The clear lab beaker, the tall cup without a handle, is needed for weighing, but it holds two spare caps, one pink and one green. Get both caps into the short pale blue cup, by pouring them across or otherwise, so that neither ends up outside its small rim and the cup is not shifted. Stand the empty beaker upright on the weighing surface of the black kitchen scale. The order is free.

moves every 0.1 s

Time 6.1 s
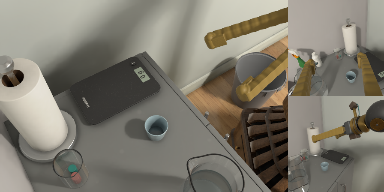C556 R537624349414544473475510596140

hold
R499501500499501499500
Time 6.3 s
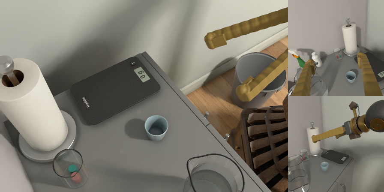C556 R537624349414544473475510596140

R496502499497502498500
R492505497494504496500
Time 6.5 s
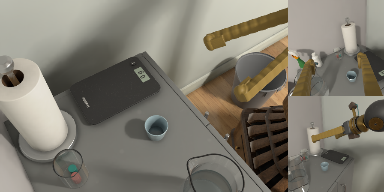C556 R536624348415545473477513596140

R487508495490507493500
R483510495488509492500
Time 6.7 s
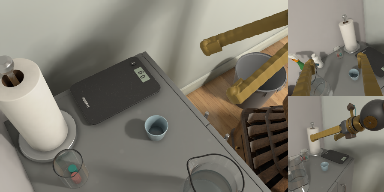C556 R532626347416548474484522596140

R482510494487509491500
R481511494487510491500
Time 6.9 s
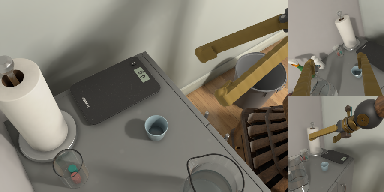C556 R529629346418551475492532594140

R480511493487511491500
R480512493487511491500
